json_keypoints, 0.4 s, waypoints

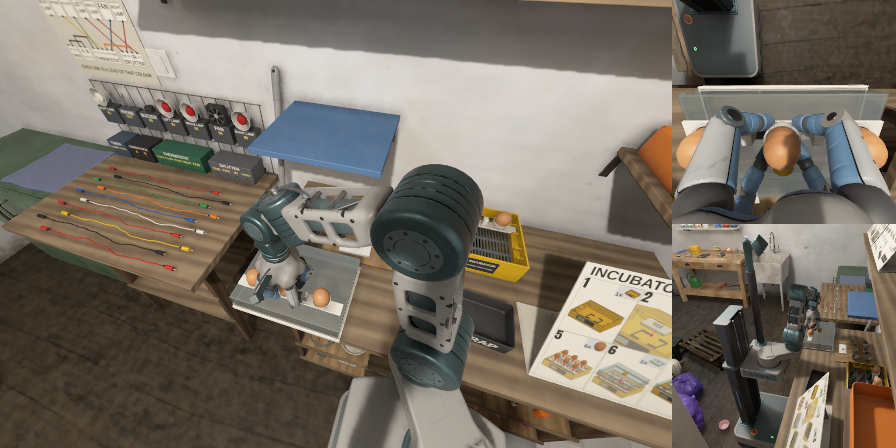R 279 403 946, 0 0 -100, 71 71 0, 38, tips 0 -30 156, 27 0 156, 0 27 156, -29 0 156. Base. Head 18 48. Camera 15 188 1548, 64 21 -74, 31 -95 0
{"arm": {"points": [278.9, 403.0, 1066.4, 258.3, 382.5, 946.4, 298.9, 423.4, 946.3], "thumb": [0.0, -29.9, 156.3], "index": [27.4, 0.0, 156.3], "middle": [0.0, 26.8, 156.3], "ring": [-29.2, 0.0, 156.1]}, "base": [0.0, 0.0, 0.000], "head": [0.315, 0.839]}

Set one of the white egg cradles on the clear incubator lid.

{"arm": {"points": [279.1, 403.1, 1057.8, 263.9, 387.3, 937.9, 293.8, 417.9, 937.7], "thumb": [0.0, -26.8, 155.3], "index": [22.4, 0.0, 154.2], "middle": [0.0, 21.8, 154.3], "ring": [-24.2, 0.0, 154.0]}, "base": [0.2, 0.0, 0.000], "head": [0.312, 0.838]}
